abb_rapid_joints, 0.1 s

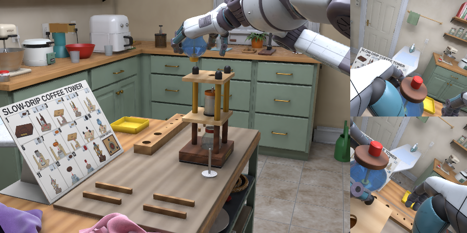R joints 143 24 -68 100 75 -101 64, 714 59 373, 1 0 -100, 99 16 1, 69, tips 22 12 153, 34 99 155, 9 103 155. L joints 25 126 34 124 82 -42 123, 710 194 405, 43 -64 -64, -83 -56 0, 72, tips 21 -11 153, 30 -104 154, 5 -103 154. Torso joints 275. Base. Camera 158 1355 559, 45 -84 -30, -88 -47 0
T_ROB_R: MoveAbsJ [142.8,23.6,-68.2,100.3,74.9,-100.6,63.5], vmax, fine, tool0;
T_ROB_R: g_MoveTo 68.8;
T_ROB_R: Set_thumb [21.6,12.0,153.5];
T_ROB_R: Set_index [33.7,99.2,154.6];
T_ROB_R: Set_middle [8.5,103.1,154.5];
T_ROB_L: MoveAbsJ [24.7,126.2,34.4,123.9,81.7,-41.9,122.7], vmax, fine, tool0;
T_ROB_L: g_MoveTo 72.2;
T_ROB_L: Set_thumb [20.8,-10.9,153.1];
T_ROB_L: Set_index [29.8,-104.0,154.3];
T_ROB_L: Set_middle [5.4,-103.1,153.9];
Set_torso [274.9];
Set_base [0.0,0.0,0.0];

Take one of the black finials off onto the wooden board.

T_ROB_R: MoveAbsJ [143.3,22.1,-66.8,104.4,77.7,-101.3,66.0], vmax, fine, tool0;
T_ROB_R: g_MoveTo 51.4;
T_ROB_R: Set_thumb [21.6,21.0,153.5];
T_ROB_R: Set_index [33.7,88.2,154.6];
T_ROB_R: Set_middle [9.5,92.1,154.5];
T_ROB_L: MoveAbsJ [19.9,125.2,34.0,117.2,84.6,-36.3,112.8], vmax, fine, tool0;
T_ROB_L: g_MoveTo 57.4;
T_ROB_L: Set_thumb [22.3,-28.0,152.1];
T_ROB_L: Set_index [29.6,-92.2,153.5];
T_ROB_L: Set_middle [5.8,-97.4,153.1];
Set_base [-0.1,0.2,0.0];
